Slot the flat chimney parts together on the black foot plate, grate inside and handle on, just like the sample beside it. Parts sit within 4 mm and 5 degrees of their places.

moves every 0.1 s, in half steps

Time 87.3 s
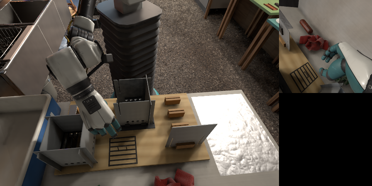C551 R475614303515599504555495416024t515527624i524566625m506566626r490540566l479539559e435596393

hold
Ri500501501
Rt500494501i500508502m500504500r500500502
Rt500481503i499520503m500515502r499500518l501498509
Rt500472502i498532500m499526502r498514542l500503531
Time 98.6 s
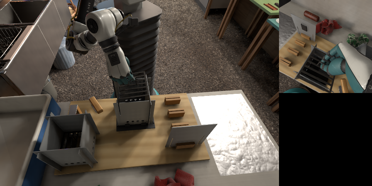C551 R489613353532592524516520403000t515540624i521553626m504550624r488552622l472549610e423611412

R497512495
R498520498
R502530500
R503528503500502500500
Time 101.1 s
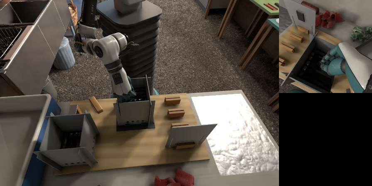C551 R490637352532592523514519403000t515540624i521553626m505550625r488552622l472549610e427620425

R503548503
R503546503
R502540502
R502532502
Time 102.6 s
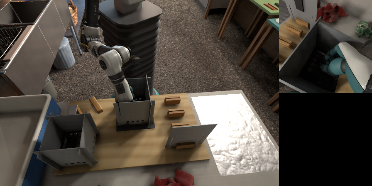C551 R491651352532592523514519403000t516540624i521552626m505550625r488552622l472549610e431624432

hold
R502498500
hold
Rt500506498i500495498m500499500
R502498502t500502499i500499499r500499500
Rt500499500i500501500m500501500r500501500l500501500
Rt500497500i500503500m500504500r500504500l500504500
Rt500495500i500505500m500506500l499505500
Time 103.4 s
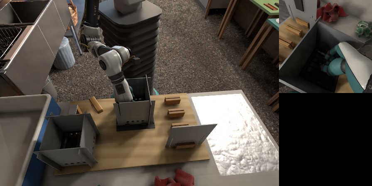C551 R491651352532592523514519403000t516539625i521554626m505551624r488553622l472550609e431624432

Rt500489499i500513500m500511500r499513499l500517500
Rt499492500i500510500m500511501r500511499l500514500
Ri500506500r500507500
Rl501504500
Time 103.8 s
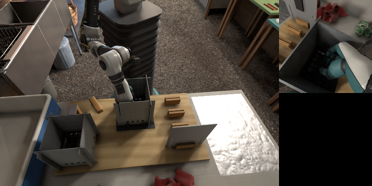C551 R491651352532592523514519403018t516530624i521565626m505562625r487565621l472564610e431624432

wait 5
R502496500
hold
hold
hold
R502474502
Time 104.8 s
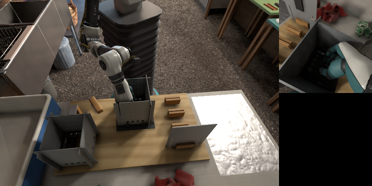C551 R491651352532592523514519403020t515529624i521565626m505564625r487565622l473567610e431624432

R502450502
R502422500
R502408500t500495500i500504500m499505500r500505500l500505500
R502396502
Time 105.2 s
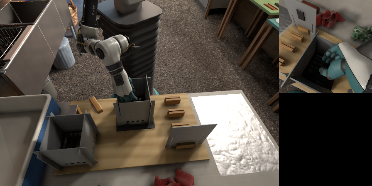C551 R491635352532592522514519403025t515527625i521567626m504566625r487567622l473569610e429622426

R500398500500500502500i500504500
R495412487499500512500m500502500
R488432471497502522500
R485452460496504528500
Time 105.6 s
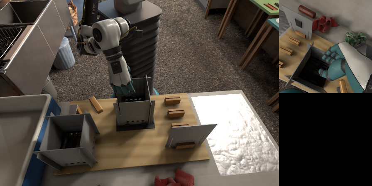C551 R488619348523595521511518402030t515524624i521569626m504569625r487570622l473571610e433617416

R483464457495504532500
R486474464495504530500
R487482475497502524500
R492490488499502514500
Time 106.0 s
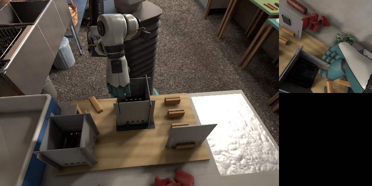C551 R485615341508598518506518402030t515524624i521569626m504569625r487570622l473572610e448615409

R497494497
hold
hold
hold
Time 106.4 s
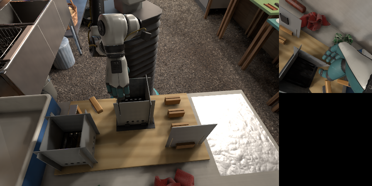C551 R484615341505598518505518402030t515524624i521569626m504569625r487570622l473572610e450615409

B502503504
B509512514
B518525528
B525537541
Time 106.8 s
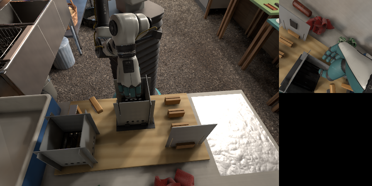C551 R498615341505598518510518402030t515524624i521569626m504569625r487570622l473572610e460615408

B530544550
B533548554
B531546552
B526539544
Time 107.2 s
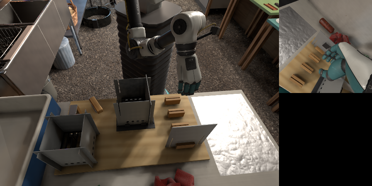C551 R548615346501598519525518405030t515524624i521569626m504569625r487570622l473572610e495615406

B519528533
B511516518
hold
hold
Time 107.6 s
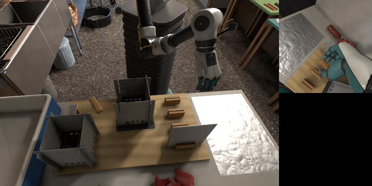C551 R559615350501598519529518406030t515524624i521569626m504569625r487570622l473572610e508615406

hold
hold
hold
hold
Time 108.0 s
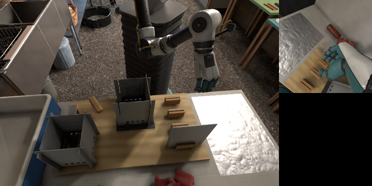C551 R559615349501598519529518406030t515524624i521569626m504569625r487570622l473572610e509615407

hold
hold
hold
hold
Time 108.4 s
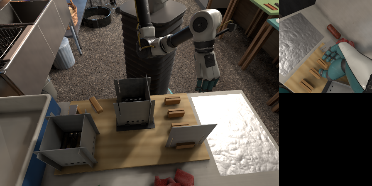C551 R559615349501598519529518406030t515524624i521569626m504569625r487570622l473572610e509615407

hold
Rt500495501i500506501m500503500r500498499
Rt500484502i501516502m501513502r501486491l501495499
Rt500472501i502528501m501525502r502471472l504477487
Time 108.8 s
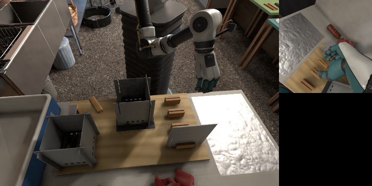C551 R559615349501598519529518406042t515519626i522576627m504574626r488565619l473570609e509615407

Rt501473498i502526498m502527500r502474457l507467466
Rt500479497i501518497m502524498r502486457l505476456
Ri501508497r501498477l501492469
Rr500500492l500500486
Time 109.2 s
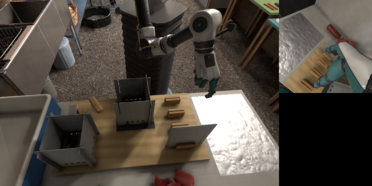C551 R559615349501598519529518406096t515490624i523601626m506605626r490539570l479538566e509615407

Rr500500498
Rt500499500r500501496l500500496
R500496500500500502500t500511502i500496500m500493500
R494498488496502509500t500516502i500491500m500488500
